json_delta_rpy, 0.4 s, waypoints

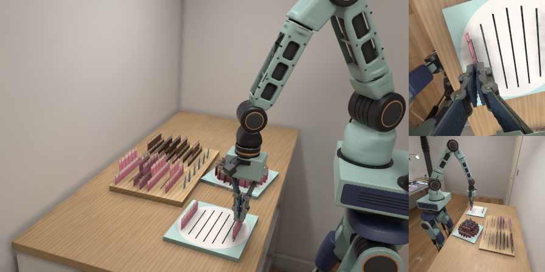R 334 188 76, 1 -1 -100, 100 -8 1, 1. Base. Camera 206 1111 669, 23 -90 -37, -96 -28 6

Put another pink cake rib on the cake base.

{"arm": {"position": {"x": 0.8, "y": -0.6, "z": -4.9}, "rotation": {"roll": 0.0, "pitch": 0.0, "yaw": -0.5}, "grip": 0.00}, "base": {"forward": 0.1, "left": -0.1, "turn_left": 0.0}}
